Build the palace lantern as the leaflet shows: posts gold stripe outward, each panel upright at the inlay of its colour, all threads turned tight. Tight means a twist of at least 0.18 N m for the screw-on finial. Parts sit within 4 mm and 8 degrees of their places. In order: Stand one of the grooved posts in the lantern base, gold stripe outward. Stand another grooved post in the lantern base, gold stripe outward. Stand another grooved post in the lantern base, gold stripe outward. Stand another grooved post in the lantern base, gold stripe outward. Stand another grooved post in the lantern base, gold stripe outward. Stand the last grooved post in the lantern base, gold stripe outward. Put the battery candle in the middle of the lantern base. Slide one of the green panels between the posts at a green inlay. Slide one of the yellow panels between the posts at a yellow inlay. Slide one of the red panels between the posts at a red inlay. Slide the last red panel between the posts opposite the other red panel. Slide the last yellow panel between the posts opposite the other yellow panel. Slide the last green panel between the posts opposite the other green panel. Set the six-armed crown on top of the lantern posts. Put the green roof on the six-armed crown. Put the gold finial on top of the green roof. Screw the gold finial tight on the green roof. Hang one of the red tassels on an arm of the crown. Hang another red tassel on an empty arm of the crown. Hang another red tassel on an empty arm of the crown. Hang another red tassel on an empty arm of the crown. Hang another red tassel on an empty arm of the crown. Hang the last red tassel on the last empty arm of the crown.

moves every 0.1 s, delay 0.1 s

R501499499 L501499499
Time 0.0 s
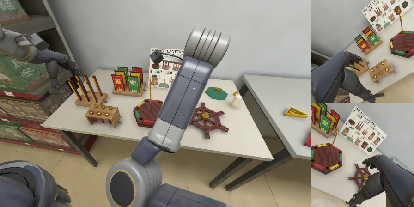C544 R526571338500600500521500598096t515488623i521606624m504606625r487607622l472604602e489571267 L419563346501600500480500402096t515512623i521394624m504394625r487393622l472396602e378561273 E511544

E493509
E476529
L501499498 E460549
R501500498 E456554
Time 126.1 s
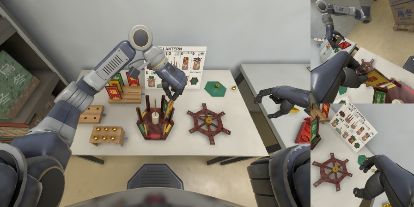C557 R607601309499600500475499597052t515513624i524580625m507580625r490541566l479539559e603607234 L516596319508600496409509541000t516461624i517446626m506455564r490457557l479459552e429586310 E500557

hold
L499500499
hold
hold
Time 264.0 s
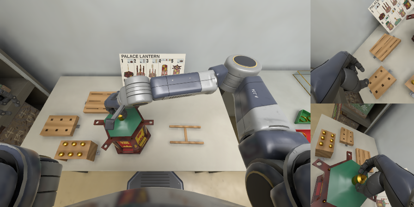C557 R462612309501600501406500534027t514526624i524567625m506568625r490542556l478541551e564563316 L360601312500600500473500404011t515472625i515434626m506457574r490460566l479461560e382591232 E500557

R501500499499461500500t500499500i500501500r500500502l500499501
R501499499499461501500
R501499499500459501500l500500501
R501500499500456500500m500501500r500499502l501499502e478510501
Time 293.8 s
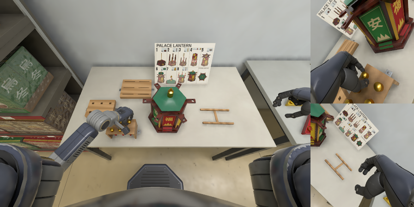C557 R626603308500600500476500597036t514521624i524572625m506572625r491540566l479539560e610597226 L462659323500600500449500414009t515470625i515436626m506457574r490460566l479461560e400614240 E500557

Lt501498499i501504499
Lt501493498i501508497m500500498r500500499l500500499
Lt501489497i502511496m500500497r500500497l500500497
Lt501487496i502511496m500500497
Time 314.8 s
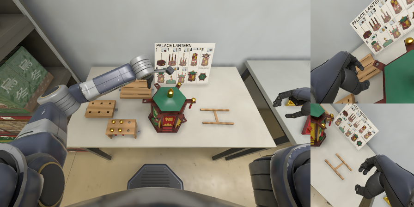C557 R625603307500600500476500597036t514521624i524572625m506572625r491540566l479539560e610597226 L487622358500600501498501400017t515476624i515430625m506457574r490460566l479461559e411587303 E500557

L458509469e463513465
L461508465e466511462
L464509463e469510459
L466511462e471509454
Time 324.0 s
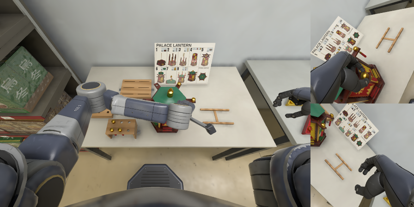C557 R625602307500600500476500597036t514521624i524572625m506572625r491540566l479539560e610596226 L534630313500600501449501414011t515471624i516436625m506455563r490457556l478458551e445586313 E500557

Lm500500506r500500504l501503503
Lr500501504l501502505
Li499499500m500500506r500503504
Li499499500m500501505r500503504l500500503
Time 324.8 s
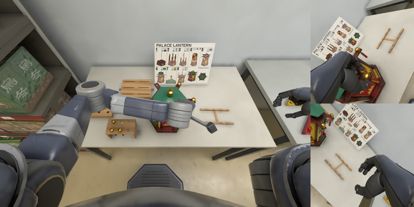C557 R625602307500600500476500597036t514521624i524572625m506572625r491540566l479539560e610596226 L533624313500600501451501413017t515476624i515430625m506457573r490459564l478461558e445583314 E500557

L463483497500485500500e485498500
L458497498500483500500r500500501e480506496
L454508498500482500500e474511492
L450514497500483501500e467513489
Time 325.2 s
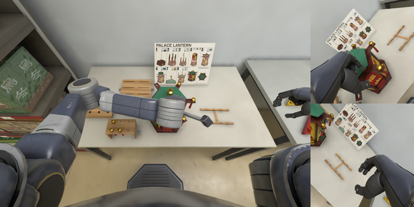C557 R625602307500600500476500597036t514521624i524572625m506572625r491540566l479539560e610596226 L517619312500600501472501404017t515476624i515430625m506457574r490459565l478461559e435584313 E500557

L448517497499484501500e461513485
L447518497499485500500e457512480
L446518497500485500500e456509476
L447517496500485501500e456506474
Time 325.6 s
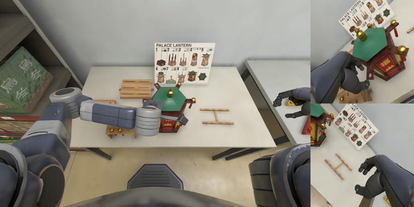C557 R625602307500600500476500597036t514521624i524572625m506572625r491540566l479539560e610596226 L495627312500600500496500400017t515476624i515430625m506457574r490459566l478461559e416589304 E500557

L448517496500485501500e457502471
L448517497500485500500e456498467
L449518497500484500500e459495466
L452519497500483501500e466496467
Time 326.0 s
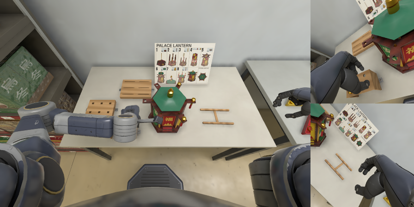C557 R626603307500600500476500597036t514521624i524572625m506572625r491540566l479539560e610596226 L472635311501600500519500402017t515476624i515430625m506457574r490459566l478461559e397589290 E500557

L457522498500483500500e473496468
L461528498500485500500e478496470
L470532498500488501500e486500478
L482534499500491500500
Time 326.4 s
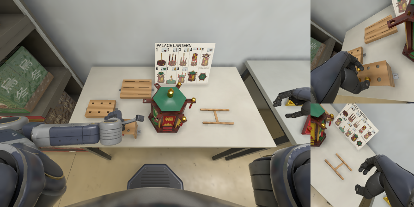C557 R626602307500600500476500597036t514521624i524572625m506572625r491540566l479539560e611596226 L453646311500600500542500409017t515476624i515430625m506457574r490459566l478461559e387588277 E500557

L492531499500494500500
L497523499
L499513499
hold
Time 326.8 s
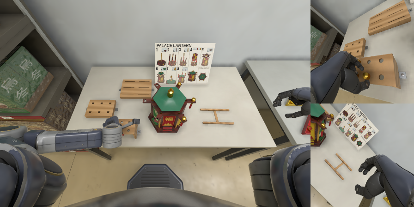C557 R626603308500600500476500597036t514521624i524572625m506572625r491540566l479539560e611596226 L450658311500600500549500413017t515476624i515430625m506457574r490459566l478461559e388591275 E500557

L500500499
hold
hold
Lt500495500i500505500
hold
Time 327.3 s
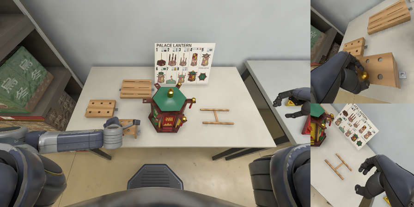C557 R626602307500600500476500597036t514521624i524572625m506572625r491540566l479539560e611596226 L450659311500600500549500413016t515475624i515431625m506457574r490459566l478461559e388592275 E500557

Lt500495500i500505500
Lt499496500i500505500
Lt499496500i500505500
Lt500496500i501506500
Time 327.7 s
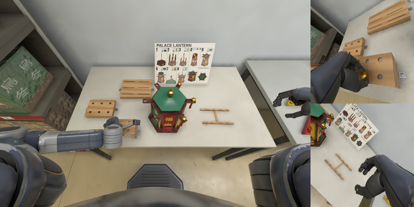C557 R626602307500600500476500597036t514521624i524572625m506572625r491540566l479539560e611596226 L450659311500600500549500413008t515470625i515436626m506457574r490459566l478461559e388592275 E500557

Lt501497499i501504499
Lt501493497i501508497m500500498r500500498l501500499
Lt501488496i501511496m500500497r500500497l501499497
Lm500500497
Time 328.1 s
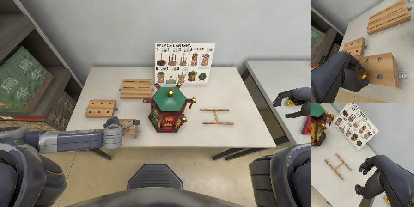C557 R626602307500600500476500597036t514521624i524572625m506572625r491540566l479539560e611596226 L450659311500600500549500413007t515469624i515438625m507456572r490459564l479461558e388592275 E500557

L499493499m500500497r500500497l501500497
L499482499m500500497r500500497l500500498
L499472499m500500497l500500498e497492503
L499467499m500500497r500500497l500500498e497490505
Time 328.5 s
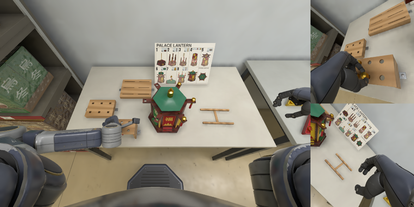C557 R626602307500600500476500597036t514521624i524572625m506572625r491540566l479539560e611596226 L450651311500600500549500413007t515469624i515438625m507456569r490459561l479460555e387589275 E500557

L499465499e498492504
L499465499m500500497r500499497l500499498e499494503
L502466506e502496508
L505468519500501500500t502489497m500500497l500499498e506495516
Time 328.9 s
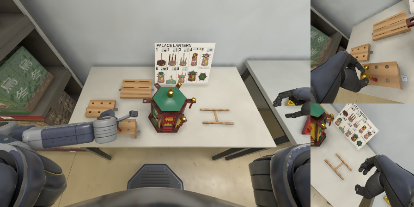C557 R626602308500600500476500597036t514521624i524572625m506572625r491540566l479539560e611596226 L451636312500600500549500413007t515469624i515438625m507456566r490459558l479459552e386587278 E500557

L509473531500505500500r499499499l500499499e508492520
L513477541500510500500e508488522
L515479546500511500500m500499499r499499499e509485524
L515480546500510500500e511485524
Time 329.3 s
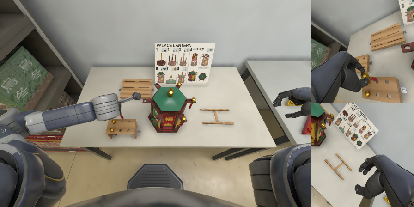C557 R626602307500600500476500597036t514521624i524572625m506572625r491540566l479539560e611596226 L456625329500600499538500407007t516469624i515438625m507456564r490458557l478459551e390582287 E500557

L518481545501509500500e514485525
L523481543501509500500e519485528
L528481540501509500500e523485529
L532480536501509499500e527485528
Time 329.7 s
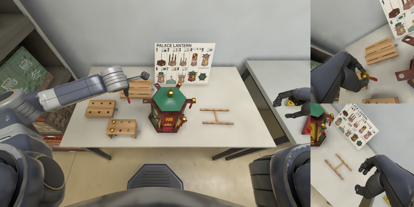C557 R626603307500600500476500597036t514521624i524572625m506572625r491540566l479539560e611596226 L467617348499600499524500403007t516469624i515438625m507455563r490458556l478458551e399575299 E500557

L536480531501508499500
L540481527501508500500
L543482524501509500500
L545483521501511499500e534486520
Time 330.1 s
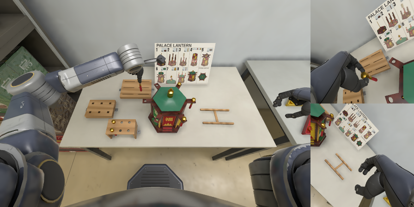C557 R626603307500600500476500597036t514521624i524572625m506572625r491540566l479539560e610596226 L488608362500600500509500400007t516469624i515438625m507455563r490458556l478458551e414569311 E500557

L543487519500510499500e534486517
L538493517501508500500
L527501512501505500500
L511508505
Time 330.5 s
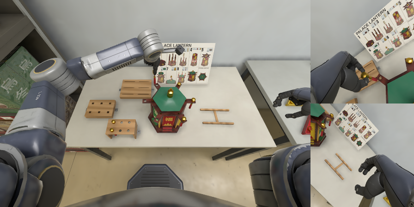C557 R625603307500600500476500597036t514521624i524572625m506572625r491540566l479539560e610597225 L502606369500600499499499400007t516469624i515438625m507455563r490458556l478458551e427565316 E500557

L500510500
L497505499
hold
hold
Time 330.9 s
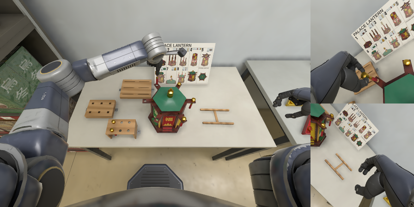C557 R625602307500600500476500597036t514521624i524572625m506572625r491540566l479539560e610597226 L503608369500600500499500400007t516469624i515438625m507455563r490458556l478458551e428567316 E500557

hold
hold
L499501498
L498503498
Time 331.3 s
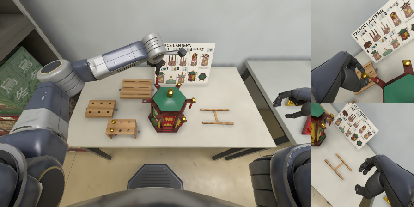C557 R625603307500600500476500597036t514521624i524572625m506572625r491540566l479539560e610597226 L503609369500600500499500400007t516469624i515438625m507455563r490458556l478458551e428567316 E500557

L498503499
L499503499
L499504499
L499505499
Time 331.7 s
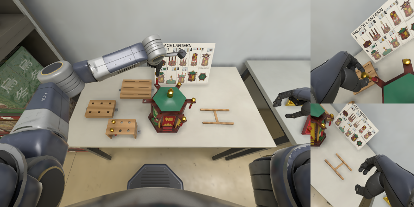C557 R625603307500600500476500597036t514521624i524572625m506572625r491540566l479539560e610597226 L503611369500600500499500400007t516469624i515438625m507455563r490458556l478458551e428568316 E500557

hold
L499501498
hold
hold
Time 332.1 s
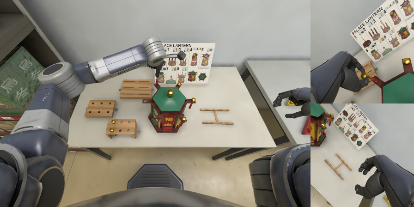C557 R625603307500600500476500597036t514521624i524572625m506572625r491540566l479539560e610597226 L503612369500600500499500400007t516469624i515438625m507455563r490458556l478458551e428569316 E500557

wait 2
L499509499
L499519499e499508498
L499526499e500509498
L498528499501500500500
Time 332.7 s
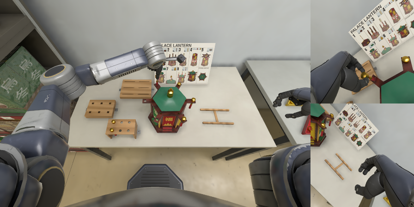C557 R625603307500600500476500597036t514521624i524572625m506572625r491540566l479539560e610596226 L503617369500600500499500400007t516469624i515438625m507455563r490458556l478458551e428572315 E500557

L499527498
L499522499
L499515499
L499509498
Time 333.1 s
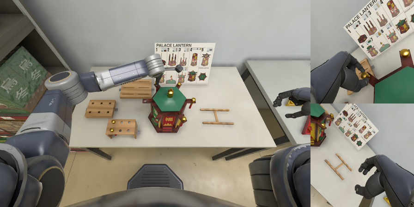C557 R625602307500600500476500597036t514521624i524572625m506572625r491540566l479539560e610596226 L503628369500600500499500400007t516469624i515438625m507455563r490458556l478458551e428577314 E500557

L499504499
hold
hold
Lt500492498i501508498
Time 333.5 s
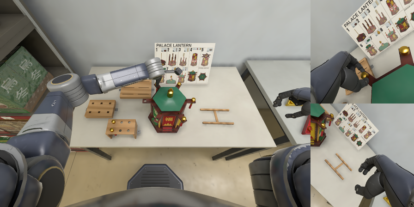C557 R625603307500600500476500597036t514521624i524572625m506572625r491540566l479539560e610596226 L503630369500600501499501400009t515470624i515437625m507455563r490458556l478458551e428578314 E500557

Lt500497499i500503499
Lt500501500i500499500
Lt500502500i500498500
Lt500503500i500497500
Lt500504500i500496500
Lt500505500i500495500m500502503r500501502l500501501
Li500496500m500502507r500502506l501502505
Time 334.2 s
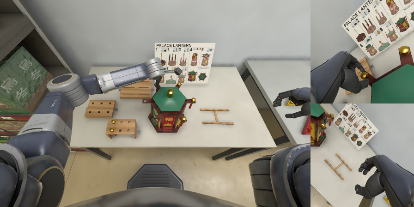C557 R625603307500600500476500597036t514521624i524572625m506572625r491540566l479539560e610596226 L503630369500600500499500400015t515474624i515433625m507456564r490458557l478459551e428578313 E500557

Lm499501509r500500505l500501504
Lr500500503l500501503
L499497499m500500502r500500502l500500502
L499486499500501500500m500500502r500500502
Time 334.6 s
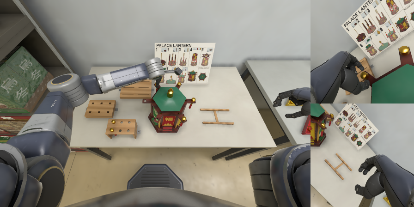C557 R625603307500600500476500597036t514521624i524572625m506572625r491540566l479539560e610596226 L503630369500600501499501400017t515476624i515430625m506457572r490459562l478460556e428578313 E500557

L497475497500503500500r500500502l501500502e496487503
L486473490500508500500r500500502e480486498
L475477482500513500500m500499501r500500502l500500502e464491490
L469488478500516500500m500499501e457499482
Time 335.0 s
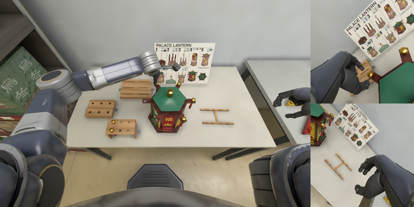C557 R625603307500600500476500597036t514521624i524572625m506572625r491540566l479539560e610596225 L497619365500600501487501401017t515476624i515430625m506457573r490459564l478460558e418573312 E500557

L467501476500518500500r500501501l500500501e456505476
L465511473500518500500r500501501e455509469
L461516470499516500500e455511462
L460517469499515500500e456508457
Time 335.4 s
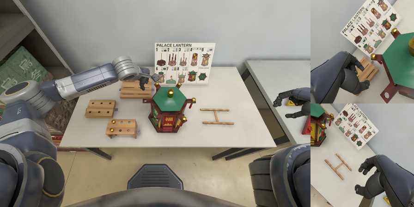C557 R626602307500600500476500597036t514521624i524572625m506572625r491540566l479539560e610596226 L482623354500600501462501408018t515476624i515430625m506456574r490460566l478460559e398576299 E500557

L459518469499515500500e460504454
L459518469499515500500e464500452
L459518469500515500500e468496450
L459518470500516500500
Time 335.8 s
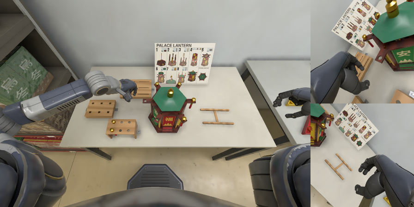C557 R626602307500600500476500597036t514521624i524572625m506572625r491540566l479539560e611596226 L464631341500600501441501419018t515476624i515430625m506456574r490460566l478460559e382577277 E500557

L460518470499516500500
L462519472499517500500
L466520475499518500500
L470526478500516500500
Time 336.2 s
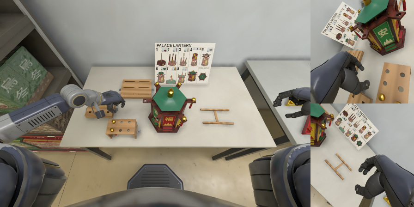C557 R626602307500600500476500597036t514521624i524572625m506572625r491540566l479539560e611596226 L447640329501600500423501436018t515476624i515430625m506456574r490460566l478460559e374572258 E500557

L474531481500514500500
L483534487499511501500
L492533493500508501500
L497526497500505500500
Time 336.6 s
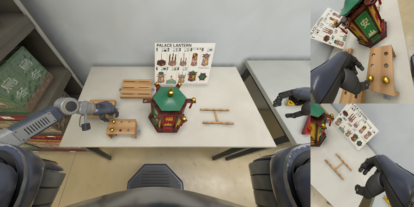C557 R626602308500600500476500597036t514521624i524572625m506572625r491540566l479539560e611596226 L440654323500600500413500450018t515476624i515430625m506456574r490460566l478460559e375580251 E500557

L499516499
L500508499
hold
hold
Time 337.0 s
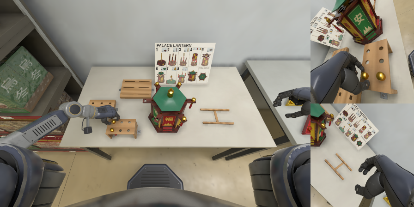C557 R626602307500600500476500597036t514521624i524572625m506572625r491540566l479539560e611596226 L439659323501600500413500451018t515476624i515430625m506456574r490460566l478460559e376583251 E500557

hold
Lt500497500i500504500
Lt500496500i500505500
hold
Lt500497500i500505500
Lt500497500i500505500
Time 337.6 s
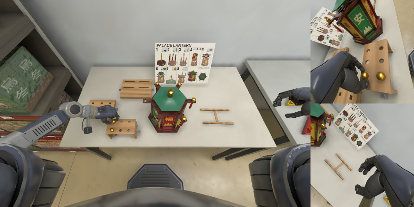C557 R626602307500600500476500597036t514521624i524572625m506572625r491540566l479539560e611596226 L439659323500600500413500451012t515473624i516435625m506456574r490460566l478460559e376583251 E500557

Lt500497500i500505500
Lt499496500i500506500
Lt500498500i501504499
Lt500493498i501507497m500500498r500500498l501500498
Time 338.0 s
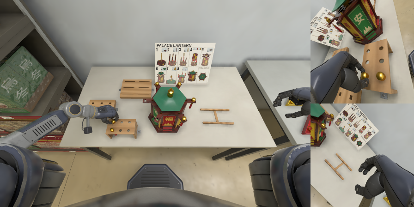C557 R626602308500600500476500597036t514521624i524572625m506572625r491540566l479539560e611596226 L439659323500600500413500451009t515471625i515439626m506456574r490460566l478460559e376583251 E500557

Lt501490497i502509496m500500497r500500497
L499498499i501509497l501499497
L500488499t501489497i501510497m500500497r500500497e497491502
L500477499t501489497i501511497m500500497r500500497l501500498e494484501
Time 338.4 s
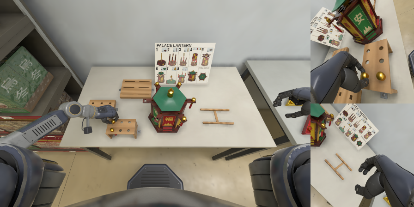C557 R626602307500600500476500597036t514521624i524572625m506572625r491540566l479539560e611596226 L439658323500600500413500451007t515470624i516439625m506456571r490460563l479460557e376581251 E500557

L500470499m500500497l500500498
L499467499t501489497m500500497r500500497l500500498
L500466499m500500497l500500498
L501467498m500500497r500499497l500499498e495480500
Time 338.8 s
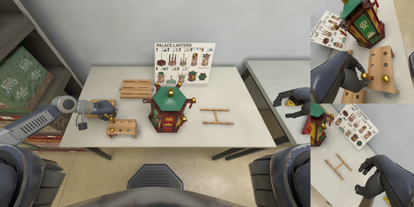C557 R626602307500600500476500597036t514521624i524572625m506572625r491540566l479539560e611596226 L439644323500600500413500451007t515470624i516440625m506456568r490460560l479460554e373574251 E500557

L508467498500498500500
L519468497500496500500m500500497r500499498l500499498
L531471495500492500500
L540474494500489500500
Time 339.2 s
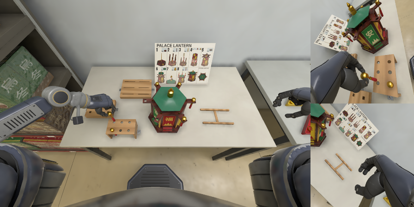C557 R626602308500600500476500597036t514521624i524572625m506572625r491540566l479539560e611596226 L445630322500600500415500447007t515470624i516440625m507456564r490459557l478459552e372565254 E500557

L544476493500488500500m500499499r500499499
L546477492500489500500
L546478492500489500500
L546478493500489499500r500498499e521502552
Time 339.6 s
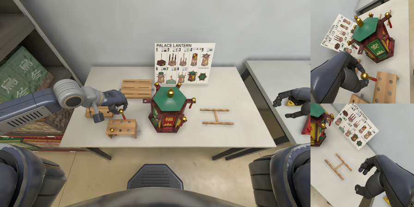C557 R626603308500600500476500597036t514521624i524572625m506572625r491540566l479539560e611596226 L465620319499600500425499434008t515470624i515440625m507455563r490458556l478459551e376561272 E500557

L546477493500489499500e528500557
L545477492500489499500e537496559
L546478492500488499500
L546480493500488500500
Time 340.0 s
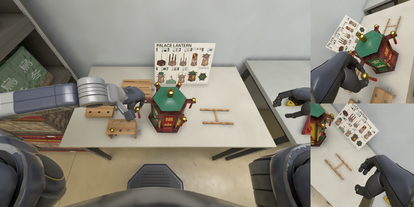C557 R626602307500600500476500597036t514521624i524572625m506572625r491540566l479539560e611596226 L485610316500600500437500423008t515470624i515440625m507455563r490457556l478459551e392560297 E500557

L541488493500489500500
L533496493500492500500e547496532
L518504496500496500500e526498516
L504510497
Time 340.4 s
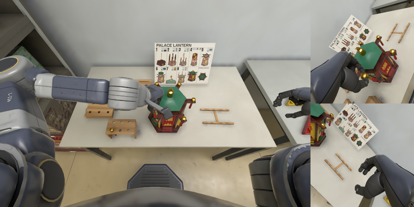C557 R625603307500600500476500597036t514521624i524572625m506572625r491540566l479539560e610596226 L502606313499600500449499414008t515470624i515440625m507455563r490457556l478459551e412558312 E500557

L498508498
hold
hold
hold
